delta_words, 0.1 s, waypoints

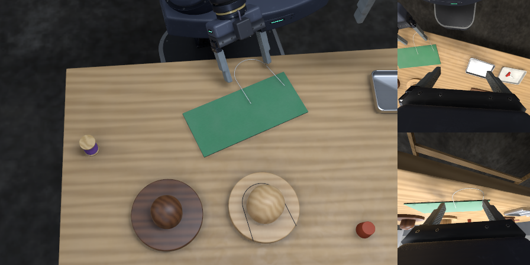R 117 836 504, 32 75 -58, 87 1 49, 90. L 354 640 508, 0 100 0, 97 0 23, 110. Camera 1716, 1 92 38, 100 -1 0

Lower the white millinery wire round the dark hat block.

R right 13 down 2 near 7 tipnear 7 tipright 4 open 5 L right 0 tipaway 0
